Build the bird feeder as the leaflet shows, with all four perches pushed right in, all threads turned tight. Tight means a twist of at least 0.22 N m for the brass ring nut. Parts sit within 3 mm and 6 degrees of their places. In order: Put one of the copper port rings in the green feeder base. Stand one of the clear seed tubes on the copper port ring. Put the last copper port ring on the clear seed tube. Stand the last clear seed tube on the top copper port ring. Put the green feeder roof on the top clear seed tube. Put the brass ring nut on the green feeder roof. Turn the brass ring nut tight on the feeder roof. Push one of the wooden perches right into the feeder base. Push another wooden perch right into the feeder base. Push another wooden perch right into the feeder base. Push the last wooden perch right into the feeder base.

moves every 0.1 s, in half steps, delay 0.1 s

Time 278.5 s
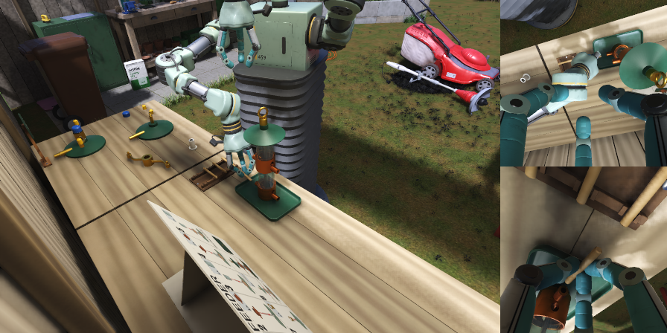C538 R484659446516596479579500562005t500486647i507506646m493505645e425587505 L489569456500600500584500445039t500528646i524486647m476486646e556530452

hold
hold
hold
R506498496498500498500
R514498492496502496500
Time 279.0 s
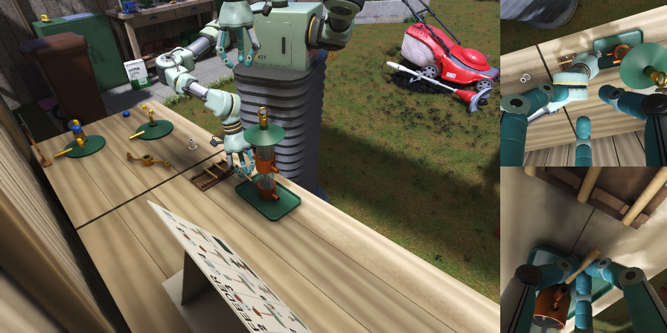C538 R484660445516596479579500562005t500486647i507506646m493505645e425587505 L488569456500600500584500445039t500528646i524486647m476486646e556530452

R518498488494502496500
R520496486492502496500
R516496486494500496500
R514498488
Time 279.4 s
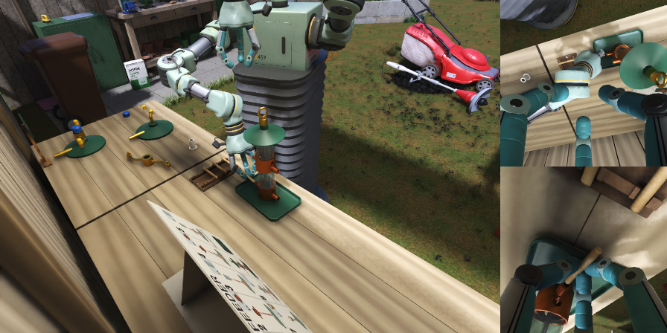C538 R487660443518595476579500561005t500486647i507506646m493505645e426588505 L488569456500600500584500445039t500528646i524486647m476486646e556530452

R510498490
R510498490i498493497m500496499
hold
hold
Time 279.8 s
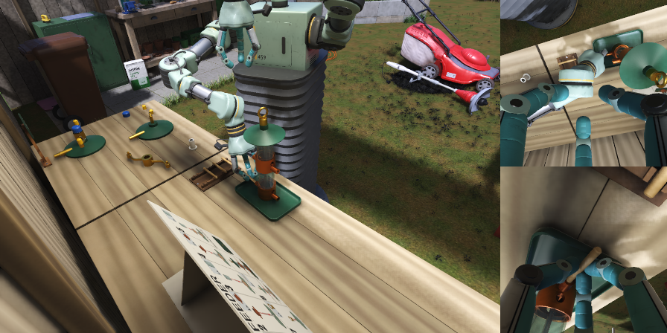C538 R489660441519595475579500561005t500486647i507505646m493505645e428589504 L488569456500600500584500445039t500528646i524486647m476486646e556530452

R502498502
hold
hold
hold
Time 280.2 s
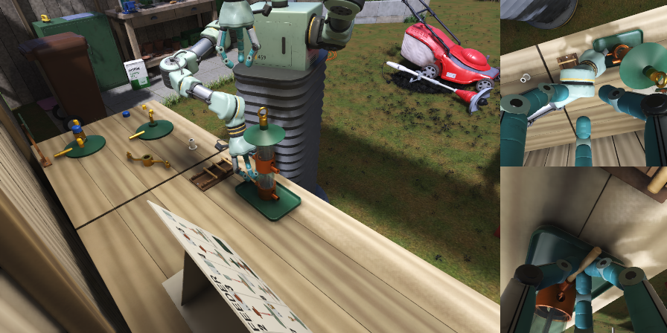C538 R489660440520595475579500561005t500486647i507505646m492505645e429589504 L488569456500600500584500445039t500528646i524486647m476486646e556530452

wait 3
R502498500496500498500
R506500494492500494500e498508502
R510502490490500492500
R510502490490500492500
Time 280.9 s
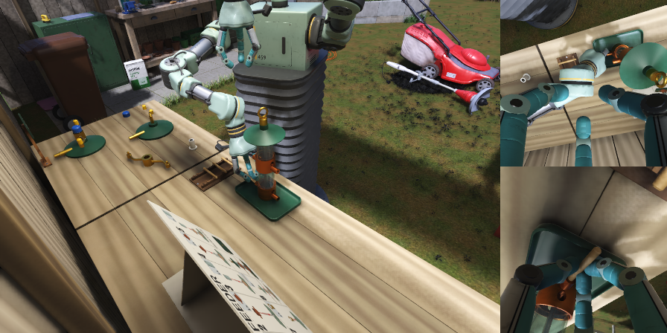C538 R490660439521594473579500561005t500486647i507505646m493505645e428590504 L488569456500600500584500445039t500528646i524486647m476486646e556530452

hold
R504498498
hold
hold
hold
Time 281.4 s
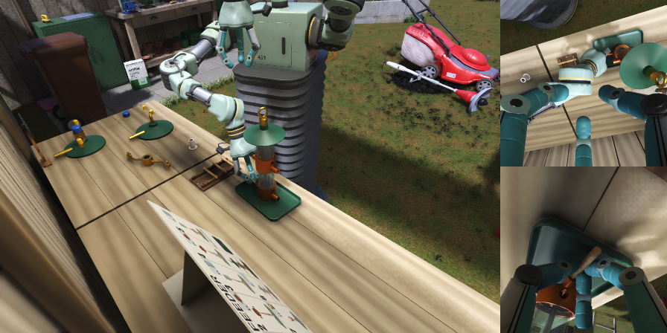C538 R491660438524592469579500561005t500486647i507505646m493505645e428591504 L488569456500600500584500445039t500528646i524486647m476486646e556530452

Rt500507496i499496498m500497499
Rt500502499i500498500m500499500
Rt500499500i501500500m499500500
Rt500498500i502501500m498501500
Rt500497500i503502500m497502500
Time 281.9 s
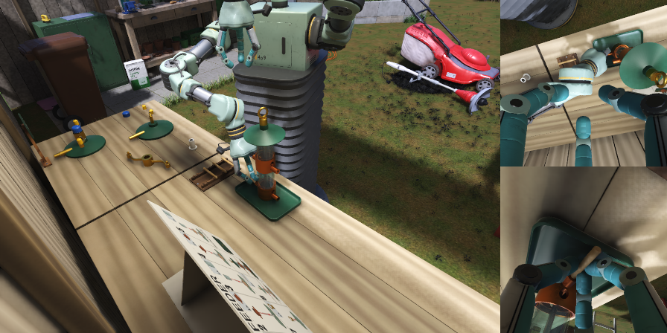C538 R491660438524592469579500561006t500485647i508506646m492505645e428591504 L488569456500600500584500445039t500528646i524486647m476486646e556530452

Rt500497500i503502500m496502500
Ri504502500m496502500
Rt500500499i504501501m496502501
R498496504
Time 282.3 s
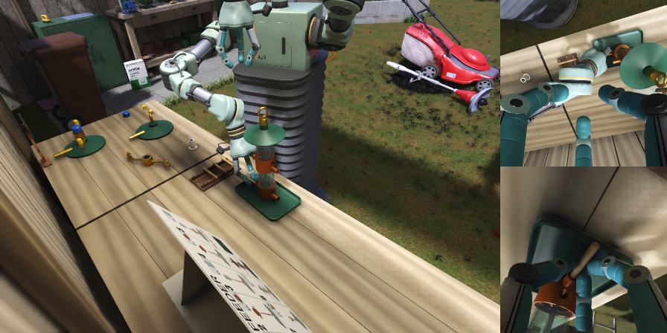C538 R491660438524592469579500561014t500482647i511508646m489507645e428591504 L488569456500600500584500445039t500528646i524486647m476486646e556530452

R494484510m498501501
R488474518i501501500
R480472528
R472480538i501500500
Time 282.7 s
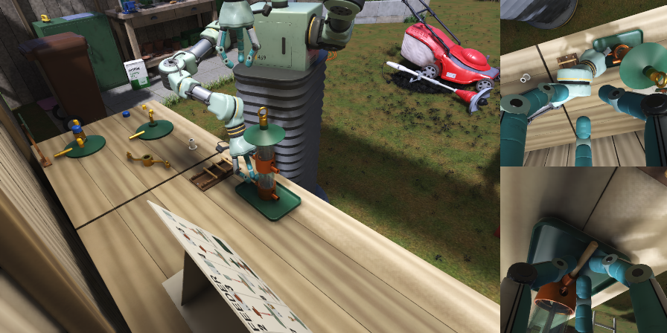C538 R491659439524592469579500561017t500482646i514508647m486508646e427590505 L488569456500600500584500445039t500528646i524486647m476486646e556530452

R468490544i501500500
R468498548
R474510548
R484520546
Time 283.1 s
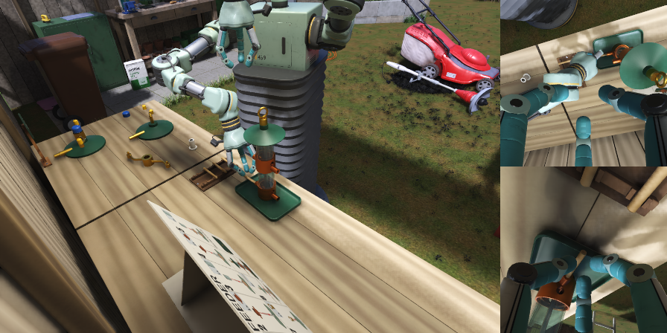C538 R486657445524592469579500561018t500482646i515509647m486509646e420589509 L488569457500600500584500445039t500528646i524486647m476486646e556530452

R500528528
R514528510
R518518496
R518506490
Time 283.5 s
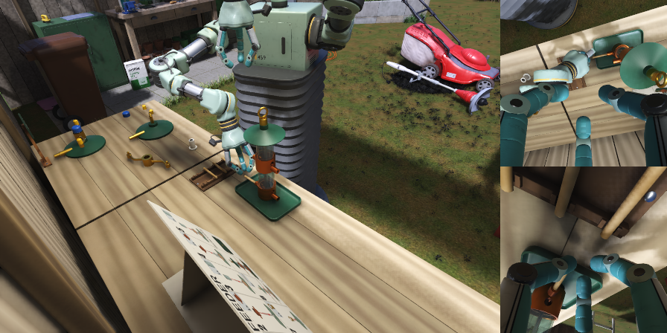C538 R484661450524592469579500561018t500482646i515509647m486509646e417592512 L488569457500600500584500445039t500528646i524486647m476486646e556530452

R512494490
R510490490
hold
R504494498
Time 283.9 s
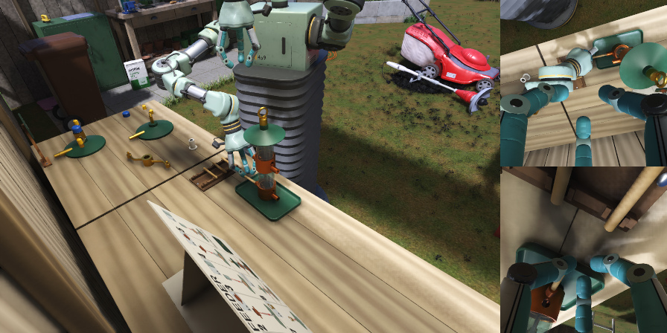C538 R487661448524592469579500561018t500482646i515509647m486509646e420592510 L488569456500600500584500445039t500528646i524486647m476486646e556530452

R504496500
Rt500500501
hold
hold
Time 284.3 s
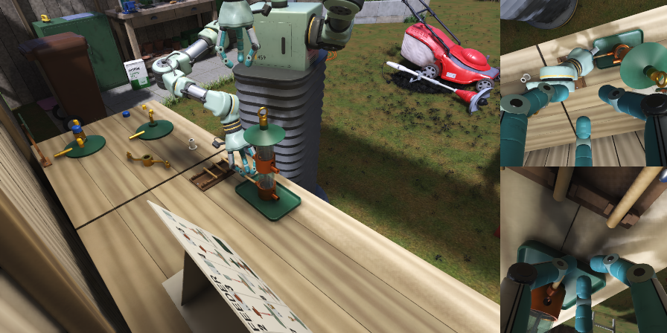C538 R487661448524592469579500561018t500483646i515509647m486509646e420592510 L488569457500600500584500445039t500528646i524486647m476486646e556530452

hold
hold
hold
hold
R484482522 L518498520500502500500t500499501i498501500m502501500
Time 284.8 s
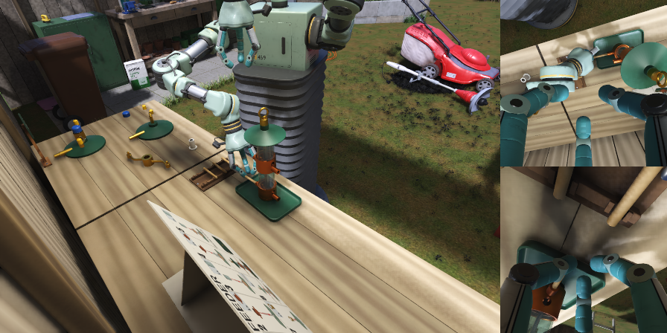C538 R487661448524592469579500561018t500483647i515509647m486509646e420592510 L488569457500600500584500445039t500528646i524486647m476486646e556530452

R466464542t500501500i499500500 L534502540t500490501i495503500m509505500
R445440551500498500500 L547526560500504500500t500490500
R436426545502496502500 L553552571500504500500t500494500i495503500m504503500
R418430525504494502500 L557576571500506500500t500498500i495503500m503502500
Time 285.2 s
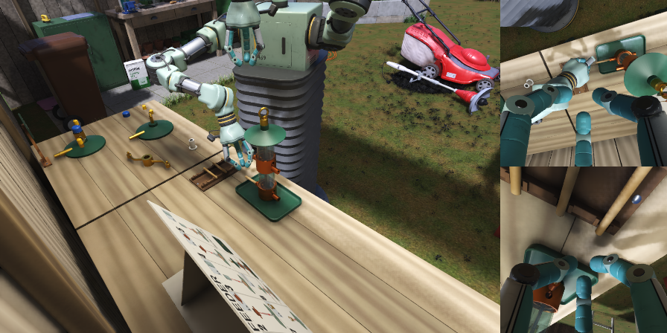C538 R481655454524592469579500562017t500484647i514509647m486509646e414589514 L494571463500600499583500444025t500519647i520489647m483490647e559531451

R402446505504492504500 L557584569t500497499i497502499m503502499
R390472493504492504500e458466544 L557590567502504498500t500493497i493504496m508505496
R390494487504492504500 L555590567502506498500t500500499i499501500m501500500
R408518487504492502500 L553590567t500502501m498499501
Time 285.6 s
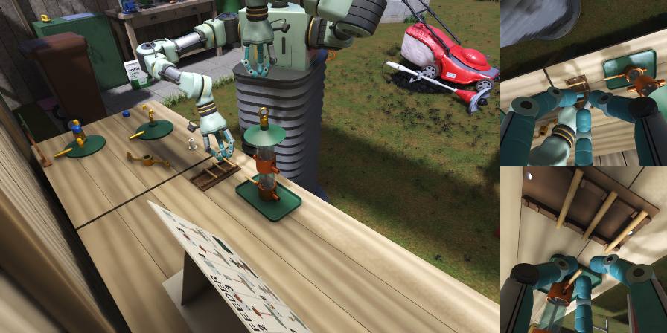C538 R465647455523593472576500565017t500484647i514509647m486509646e405581522 L503586474500600499581500442013t500514645i514492645m488493645e564542445

R436532491502494502500 L553588567502506500500i502499502
R466530496 L547576558
R486516500 L542560548502504500500
L528536532
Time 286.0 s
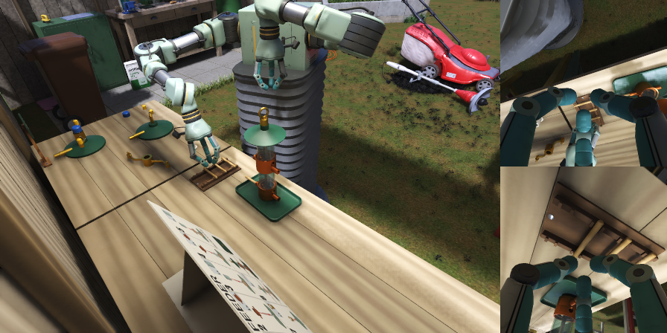C538 R454652453524594474574500567017t500484647i514509647m486509646e402582526 L511601484500600500579500439019t500517647i516491647m485491646e565554442

hold
hold
hold
hold
hold
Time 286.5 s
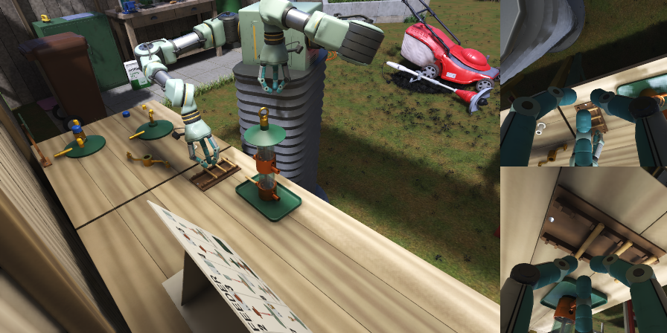C538 R454652453523594474574500567017t500484647i514509647m486509646e402582526 L514604487500600500579500439019t500517647i516491647m485491646e564558441

hold
R504496500
hold
hold
hold
